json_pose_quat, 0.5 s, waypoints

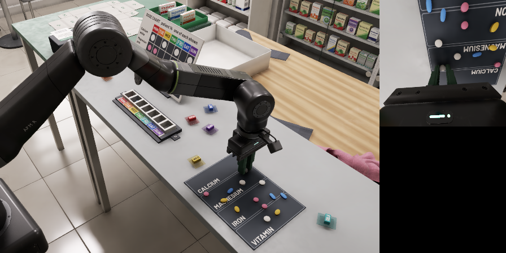R 663 -343 19, 0 0 -100, -99 11 0, 15. Base. Camera 80 -722 729, 54 55 -64, 71 -70 -1
{"arm": {"position": [0.663, -0.343, 0.019], "rotation": [0.000, -0.669, 0.743, 0.003], "gripper": 0.015}, "base": [0.000, 0.000, 0.000]}

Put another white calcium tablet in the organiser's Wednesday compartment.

{"arm": {"position": [0.673, -0.268, 0.058], "rotation": [0.000, -0.669, 0.743, 0.002], "gripper": 0.012}}
